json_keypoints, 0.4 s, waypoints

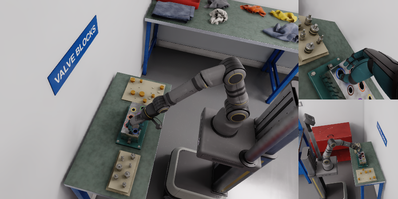R 508 179 111, 0 1 -100, 95 33 0, 22, tips 12 22 105, 20 57 105, 5 56 105. Base. Camera 391 686 1018, 8 -62 -78, -97 -24 9
{"arm": {"points": [508.2, 178.0, 231.4, 488.6, 171.8, 111.4, 528.0, 185.4, 111.5], "thumb": [12.3, 22.3, 104.6], "index": [19.7, 56.6, 105.3], "middle": [5.0, 56.5, 105.3]}, "base": [0.0, 0.0, 0.000]}

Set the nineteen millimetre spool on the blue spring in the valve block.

{"arm": {"points": [522.6, 320.4, 256.6, 501.7, 312.5, 136.6, 543.6, 327.4, 136.5], "thumb": [13.1, 20.6, 104.6], "index": [19.6, 56.6, 105.3], "middle": [5.0, 58.2, 105.3]}, "base": [-0.1, -0.1, 0.001]}
